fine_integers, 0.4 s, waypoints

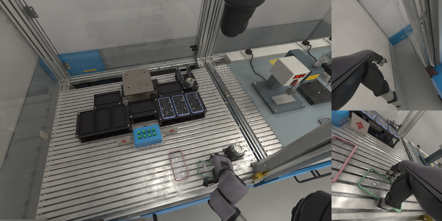R 228 -337 816, 0 0 -100, 69 -72 0, 66, tips 15 6 125, 24 87 126, 5 87 125, -14 86 122, -36 83 109. L 500 574 1250, 3 4 -100, -99 16 -3, 96, tips 15 12 123, 26 -105 124, 5 -106 125, -16 -106 122, -40 -102 103. Base. Camera 216 -45 1581, 44 -35 -83, -62 -78 0
22800,-33691,81584,29133,11650,9,6567,1499,648,12470,2413,8693,12568,500,8735,12538,-1431,8645,12178,-3558,8281,10904,49954,57448,124980,-19966,23553,187,9600,1503,1199,12309,2592,-10544,12443,500,-10621,12530,-1612,-10637,12167,-3973,-10204,10318,0,0,0

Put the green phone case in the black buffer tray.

25366,-34415,86507,28957,12097,16,5040,1535,2115,12361,2312,7867,12535,500,8220,12427,-1428,8511,12174,-3562,8103,10904,49953,57445,124988,-19967,23553,185,9600,1500,1195,12310,2592,-10540,12445,500,-10616,12531,-1612,-10636,12167,-3972,-10201,10319,-3,22,-1
